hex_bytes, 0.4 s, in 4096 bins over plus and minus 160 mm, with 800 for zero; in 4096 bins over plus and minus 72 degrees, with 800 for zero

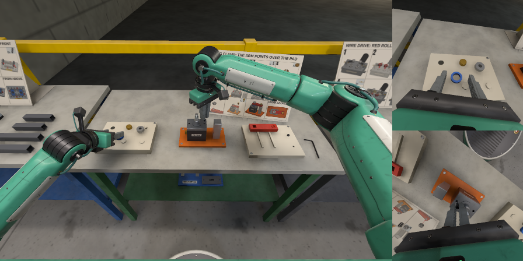R 33 417 481, 0 100 -1, -74 0 -68, 8. L -326 477 442, 13 60 79, 99 0 -16, 54. Base. Head 0 46. Camera 1373, 0 72 69, 100 0 0

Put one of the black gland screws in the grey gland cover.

7E281882A8008037F1FF38028057FD800800800833800800800800800
